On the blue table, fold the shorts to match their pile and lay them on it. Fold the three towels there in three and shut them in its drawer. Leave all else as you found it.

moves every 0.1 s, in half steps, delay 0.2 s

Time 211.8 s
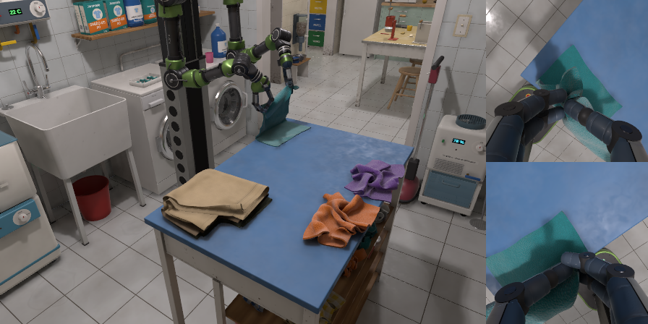C530 R522652631516598488408510462000t500498639i512502642m488511645e419620665 L555638671517598488500488401000t500505640i512491644m488491644e489620751

R526530474500498500500 L545544471502504499500
R528528473 L547542470502504499500
R528528473500498500500 L546542468502504499500
R528526473500498500500 L546542468499504498500
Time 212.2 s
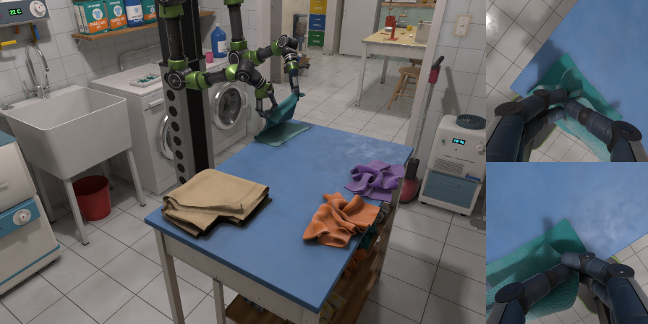C530 R526657628516598488409510461000t500498639i512502642m488511645e423620663 L562645667517598488498488401000t500505640i512491644m488491644e493619748

R526526474 L544542469499504498500m500519490
R526526474 L545542471499504498500
R524528476497498500500 L544544472500506497500
R526528477 L544544472500506497500
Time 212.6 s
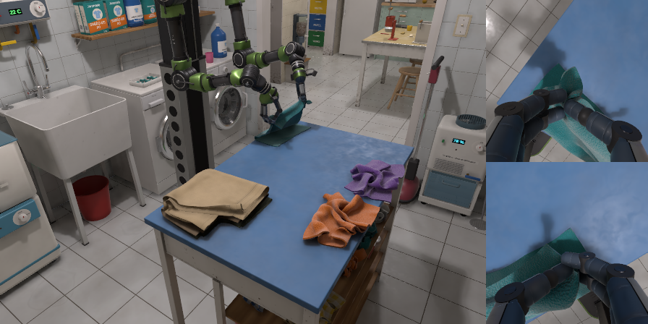C530 R531662623516598488409510460000t500498639i512502642m488511645e428620661 L570652662517598488496489401000t500505640i512491644m488491644e498619743

R523528477500496500500 L543544470499506496500
R523526477500496500500 L543544470
R523526477 L541544471499504496500
R523526477 L542542473499506496500
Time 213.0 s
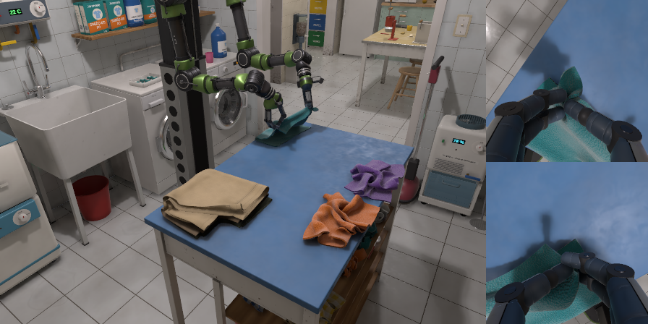C530 R536667619516598488410510458000t500498639i512502642m488511645e434619658 L578661656518598488492489401000t500505640i512491644m488491644e505617737

R522524480500498500500 L539540475
R518522480 L536536478498506497500
R516516484 L527528483498504497500
R509512489497498500500 L521520488
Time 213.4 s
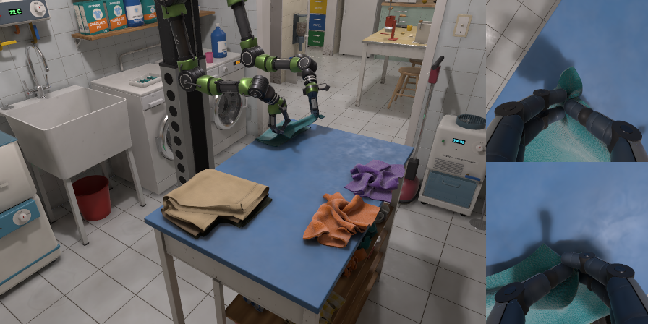C530 R539671615516598489410510457000t500498639i512502642m488511645e437619656 L584667652519597487489489401000t500505640i512491644m488491644e510615734

hold
R499502498 L506504498
hold
hold
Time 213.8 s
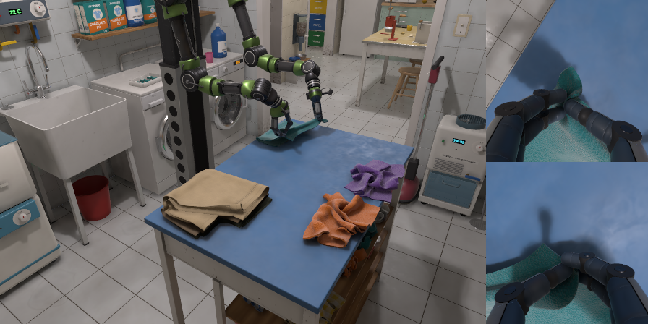C530 R541673613516598488411509456000t500498639i512502642m488511645e440618654 L588671649519597486488488401000t500505640i512491644m488491644e513613731

hold
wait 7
R499498498501500502500 L504498502
R501500494 L509502499
R506500491 L515506494
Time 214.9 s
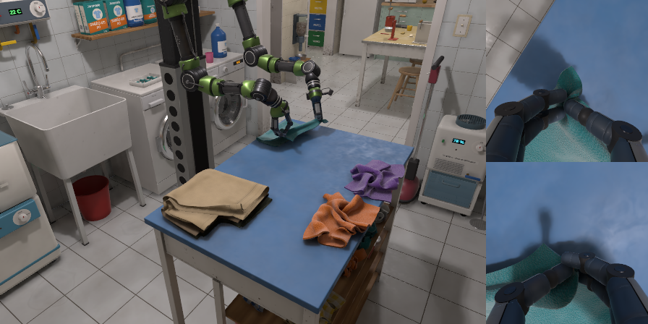C530 R542673613516598488411509456000t500498639i512502642m488511645e440618654 L588671649519597486488488401000t500505640i512491644m488491644e513613731

R509504489501502502500 L521510492500500497500
R511504485 L526514489
R513506484504504502500 L528516488
R511510485 L530518487499500498500
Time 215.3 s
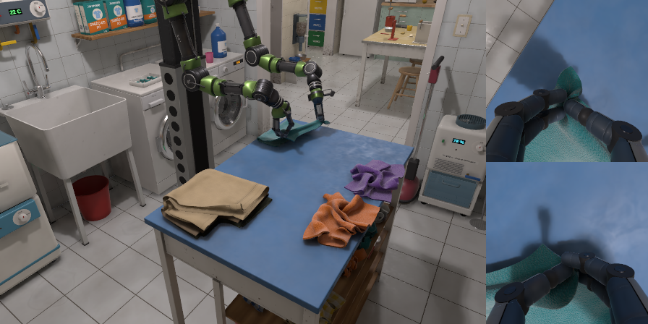C530 R543674612516598488410509457000t500498639i512502642m488511645e442618653 L590672648520597486488488401000t500505640i512491644m488492644e515612729

R511510485 L531520488
R509512484501502502500 L532520490498500497500
R509514484502504503500 L532520490
R507518485502504503500 L532520490
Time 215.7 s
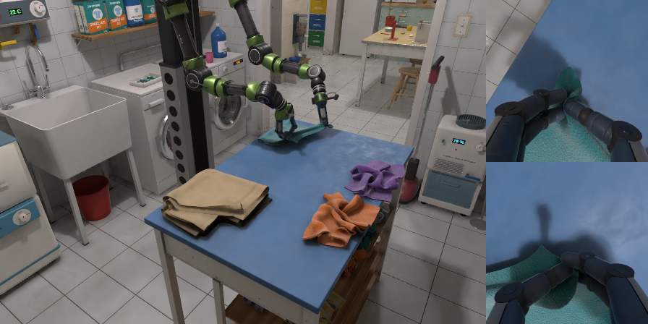C530 R546676609515598490410509458000t500498639i512502642m488510645e447616650 L595676645520597485487488402000t500505640i512491644m488492644e521609725

R505522487503504505500m500477488 L532522490
R504524488503504505500 L529522492
R502524489501504504500 L527520493
R499520491501504504500 L523516498
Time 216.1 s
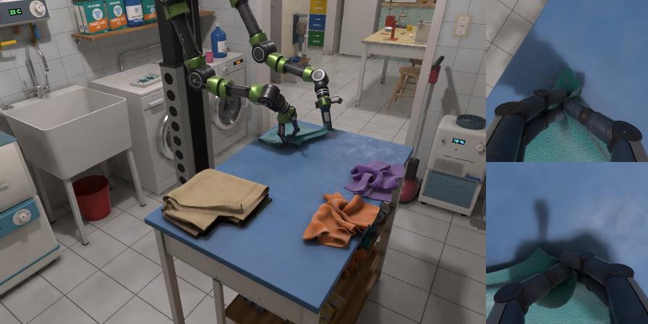C530 R548679608513599491408508461000t500497640i512502641m488509645e449615648 L599680642520597485487487402000t500505641i512491644m488492644e524607722

R495516493 L520510501
Rt500520488
Rm500478488
hold
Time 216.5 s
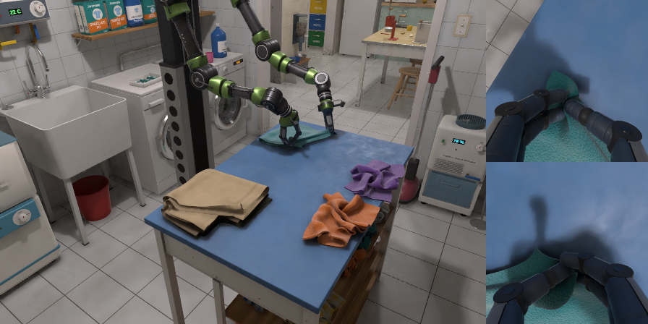C530 R550682607511599492407507463000t500496640i512501641m488509645e452614647 L601683641520597485487487402000t500506641i512491644m488492644e528603719

hold
hold
hold
hold
hold
R489502498
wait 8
Rm500478488
Ri500489494
hold
hold
hold
hold
hold
hold
R491500497t500519489i500491495m500480489 Lt500480489i500518491m500517491
Rt500514493i500495497m500484492 Lt500483491i500515493m500515493
Rt500511496i500497499m500486494 Lt500484492i500514493m500513493
R491500497t500507498i500501500m500491496 Lt500490496i500510496m500509496
R492500496t500497502i500508503m500501499 Lt500502502i500500499m500499500
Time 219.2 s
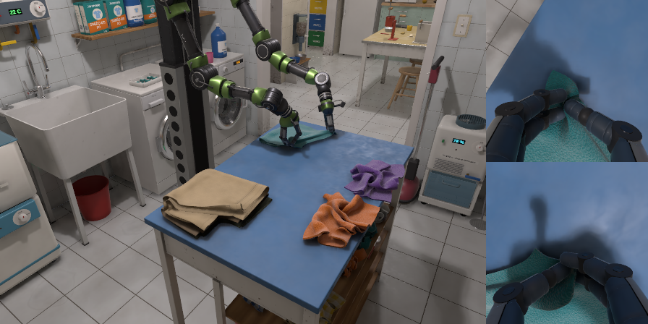C530 R550682606511599492407507463000t500495640i512501642m488508646e453614647 L602683641520597485487487402000t500506641i512491645m488492644e529603719

Rt500490503i500514504m500508500 L506496505t500510504i500493501m500493502
Rt500489503i500513504m500510502 Lt500512504i500491503m500492502
Ri500508502m500508501 Lm500493502
Rt500497501 Lt500504501
